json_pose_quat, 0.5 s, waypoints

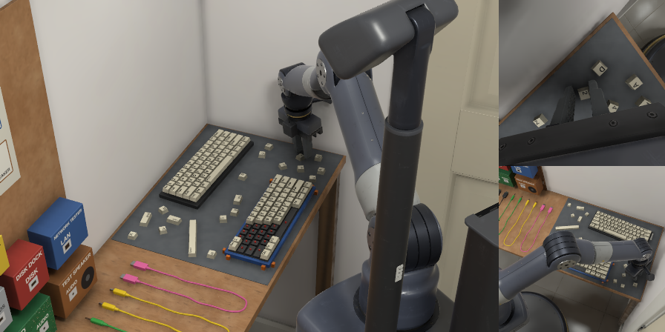R 645 -201 22, 2 -14 -99, -99 -15 0, 24. Base. Camera -745 835 1252, 68 -43 -59, -54 -84 -2
{"arm": {"position": [0.645, -0.201, 0.022], "rotation": [0.047, 0.755, -0.652, 0.055], "gripper": 0.024}, "base": [0.000, 0.000, 0.000]}

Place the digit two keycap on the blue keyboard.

{"arm": {"position": [0.645, -0.200, 0.020], "gripper": 0.010}}
